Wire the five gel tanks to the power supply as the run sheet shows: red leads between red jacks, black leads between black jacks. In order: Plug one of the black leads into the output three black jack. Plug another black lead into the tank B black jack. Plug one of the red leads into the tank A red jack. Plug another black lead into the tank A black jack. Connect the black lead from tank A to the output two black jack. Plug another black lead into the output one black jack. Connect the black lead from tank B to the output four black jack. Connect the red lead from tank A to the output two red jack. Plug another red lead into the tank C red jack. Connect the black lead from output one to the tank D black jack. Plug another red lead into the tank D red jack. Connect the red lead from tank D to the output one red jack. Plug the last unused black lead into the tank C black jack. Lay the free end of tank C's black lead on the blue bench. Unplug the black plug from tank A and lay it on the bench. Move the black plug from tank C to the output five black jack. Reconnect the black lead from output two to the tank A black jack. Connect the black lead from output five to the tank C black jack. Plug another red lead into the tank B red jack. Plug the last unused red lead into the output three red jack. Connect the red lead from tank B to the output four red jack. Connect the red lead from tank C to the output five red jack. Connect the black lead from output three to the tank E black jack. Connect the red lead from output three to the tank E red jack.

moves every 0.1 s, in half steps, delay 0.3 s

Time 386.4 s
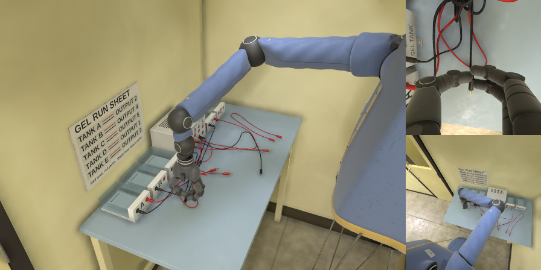C534 R477742495500600500597500474000t500487660i515503661m485510660e547616567

R497496483
R498496481
hold
R500496498500500500500
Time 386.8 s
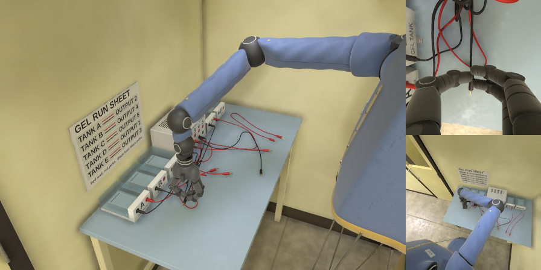C534 R477742495500600500597500474000t500487660i515503661m485510660e547616566

hold
hold
hold
hold
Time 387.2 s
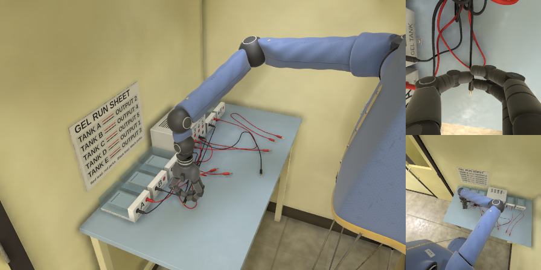C534 R477742495500600500596500473000t500487660i515503661m485510660e547616566

hold
hold
hold
hold
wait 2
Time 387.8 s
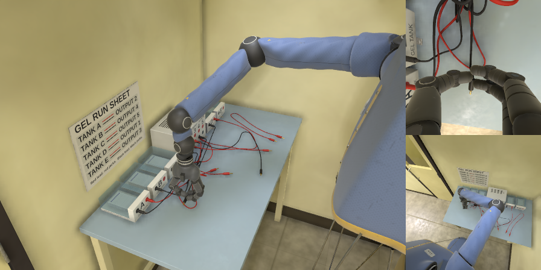C534 R477742495500600500596500473000t500487660i515503661m485510660e547616566

hold
hold
hold
R500496490
hold
R498496487
hold
hold
R498496487
hold
R499496485
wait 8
R497494487
hold
hold
hold
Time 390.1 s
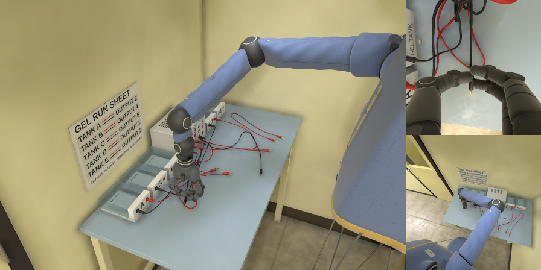C534 R477742495500600500596500473000t500487660i515503661m485510660e547616566

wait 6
R498496487
hold
hold
R499496485
hold
hold
hold
R498494487
hold
hold
R499496485
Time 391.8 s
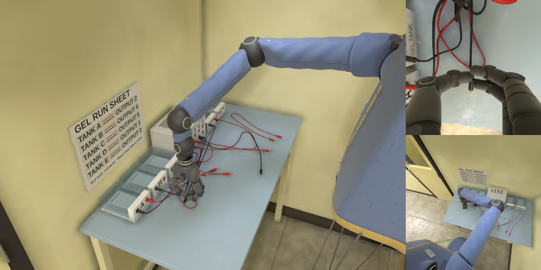C534 R477742495500600500596500473000t500487660i515503661m485510660e547616566

hold
R498496487
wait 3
R511498506
R523498519502494500500
R540500533502482500500
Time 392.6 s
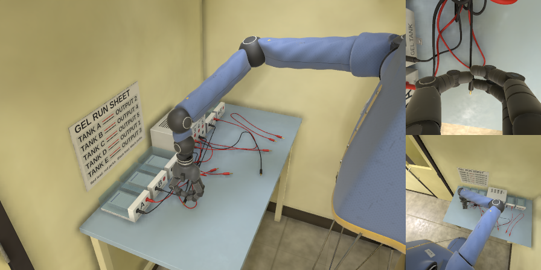C534 R477742495500600500596500473000t500487660i515503661m485510660e547616566

R554504544500468500500
R563506542500454500500t500508495i500495497m500494497
R565506532500446500500m500493497
R558504524500444500500t500509494i500494496m500492496
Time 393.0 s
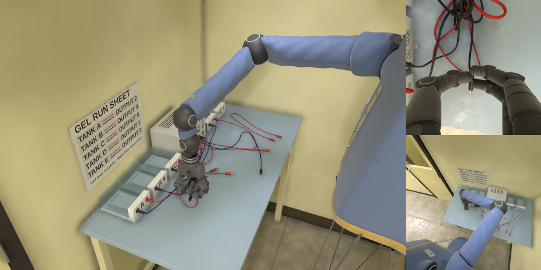C534 R483743500500600500599500483000t500487660i515503660m485510660e551615571

R552502523500444498500t500510494e529476528
R546500526500444498500
R541500529500444500500
R540500535500444500500
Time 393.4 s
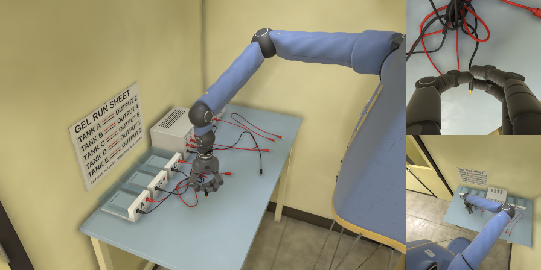C534 R497744508499600500597500524000t500487660i515503660m485510660e561612580

R534496542500444500500
R529496547500444498500
R522496550498446498500
R513492556500444500500e532472523
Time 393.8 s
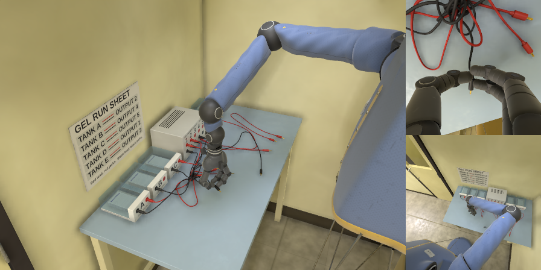C534 R506745516499600501578500563000t500487660i515503660m485510660e568607586

R504490562500446500500e530464523
R496488569500456500500
R490486569500466500500
R489486555500482500500
